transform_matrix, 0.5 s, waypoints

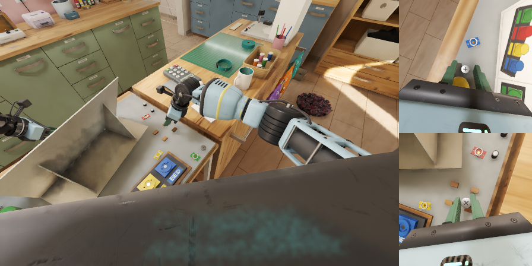R 565 61 83, 15 48 -86, 96 -28 1, 23. L 574 513 78, 42 -29 -86, -57 -82 0, 39. Base. Head -9 54. Camera 106 -11 598, 58 -9 -81, -16 -99 0
right matrix: 0.239 0.960 0.148 0.565 0.828 -0.281 0.485 0.061 0.507 0.007 -0.862 0.083; gripper: 0.023
left matrix: 0.703 -0.574 0.420 0.574 -0.496 -0.819 -0.289 0.513 0.510 -0.005 -0.860 0.078; gripper: 0.039
base: 0.000 0.000 0.000
head: -0.157 0.944

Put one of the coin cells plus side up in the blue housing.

right matrix: -0.240 0.961 -0.138 0.404 0.829 0.277 0.485 0.079 0.504 0.002 -0.864 0.103; gripper: 0.015
left matrix: 0.703 -0.574 0.420 0.574 -0.496 -0.819 -0.289 0.513 0.509 -0.005 -0.860 0.078
